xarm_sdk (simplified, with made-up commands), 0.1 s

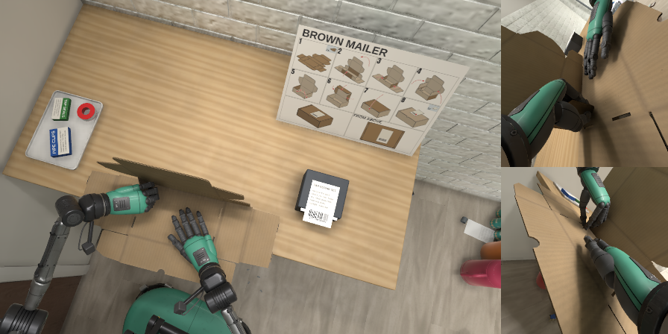R 448 52 816, 20 27 -94, 56 76 33, 26, tips 56 104 75, 27 143 98, 2 146 109, -17 144 99, -40 123 85. L 506 212 868, 41 -5 -91, -39 89 -23, 0, tips 14 -37 122, 21 -52 126, 4 -50 123, -12 -57 121, -27 -63 109. Base. Camera 471 -118 1874, 23 10 -97, 41 -91 0
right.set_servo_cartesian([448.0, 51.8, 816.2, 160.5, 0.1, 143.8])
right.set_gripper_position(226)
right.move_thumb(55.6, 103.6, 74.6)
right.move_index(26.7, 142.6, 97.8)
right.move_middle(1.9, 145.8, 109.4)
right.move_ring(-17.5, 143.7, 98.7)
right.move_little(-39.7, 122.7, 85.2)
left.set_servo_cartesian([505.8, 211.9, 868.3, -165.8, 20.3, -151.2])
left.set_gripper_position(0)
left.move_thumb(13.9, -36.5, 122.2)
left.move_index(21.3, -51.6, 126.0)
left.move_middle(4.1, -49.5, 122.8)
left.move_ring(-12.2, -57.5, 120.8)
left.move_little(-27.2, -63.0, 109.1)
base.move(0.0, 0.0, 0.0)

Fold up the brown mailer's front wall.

right.set_servo_cartesian([435.8, 43.7, 828.3, 158.4, -0.4, 146.6])
right.set_gripper_position(172)
right.move_thumb(56.3, 103.7, 74.7)
right.move_index(26.7, 143.0, 97.4)
right.move_middle(3.9, 131.7, 120.5)
right.move_ring(-17.6, 144.2, 97.8)
right.move_little(-39.8, 122.9, 84.7)
left.set_servo_cartesian([510.5, 210.2, 853.2, -165.5, 19.6, -151.7])
left.move_thumb(16.6, -48.9, 118.9)
left.move_index(20.0, -40.1, 122.1)
left.move_middle(4.3, -48.5, 122.5)
left.move_ring(-12.2, -57.6, 120.9)
left.move_little(-27.1, -63.8, 109.1)
base.move(0.1, 0.0, 0.0)
